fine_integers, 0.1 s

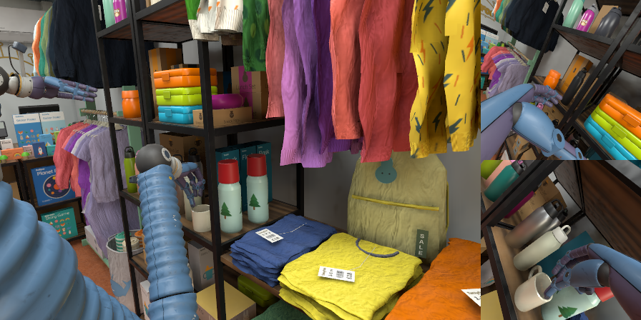R 764 -294 115, 33 -23 -92, 90 -22 38, 28, tips 15 20 144, 23 63 142, 6 64 142, -9 32 70. L 775 1 446, 35 -89 -29, -94 -35 -4, 116, tips 15 27 139, 23 -111 142, 6 -111 142, -11 -111 137. Camera -141 -516 444, 97 8 -23, 7 -100 -5
76404,-29374,11455,21803,16658,1703,2846,1501,2008,14443,2335,6342,14221,631,6365,14164,-860,3171,7031,77527,121,44636,17152,-12299,13055,11620,1508,2677,13883,2305,-11087,14218,604,-11080,14210,-1054,-11150,13746

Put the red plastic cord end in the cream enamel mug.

73576,-26472,12075,21811,16660,1712,4769,1500,850,14392,2335,7448,14222,631,7459,14214,-858,3158,6991,77507,132,44668,17152,-12301,13057,11620,1505,2676,13883,2306,-11086,14218,604,-11079,14211,-1056,-11149,13747
